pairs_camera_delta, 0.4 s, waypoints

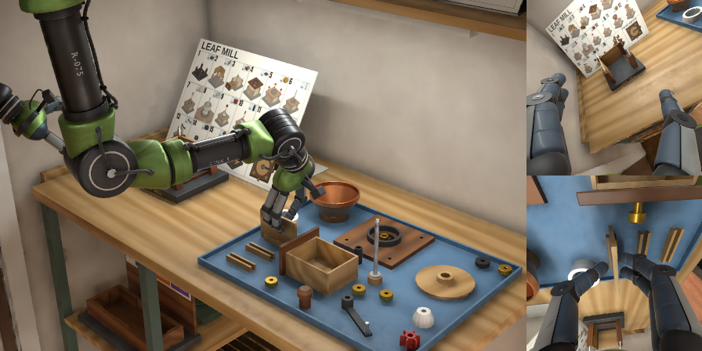R 39 93 1672, -18 84 51, -68 27 -68, 15, tips 0 -17 145, 12 15 147, -12 15 147. L -398 -97 1754, 70 15 70, 30 82 -48, 126, tips 0 75 145, 12 -74 147, -12 -74 147. Base. Camera 880, -3 -90 -44

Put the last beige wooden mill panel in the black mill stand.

R: position x=+0 y=+0 z=+1 rotation rx=+0.0 ry=+0.0 rz=-0.1 grip=-15 thumb thumb_x=+0 thumb_y=+8 thumb_z=+0 index index_x=+0 index_y=-7 index_z=+0 middle middle_x=+0 middle_y=-7 middle_z=+0 | L: position x=+0 y=+0 z=+0 rotation rx=-0.1 ry=+0.0 rz=+0.0 index index_x=+0 index_y=+0 index_z=+0 middle middle_x=+0 middle_y=+0 middle_z=+0 | base forward=+0 left=+0 turn_left=+0.0
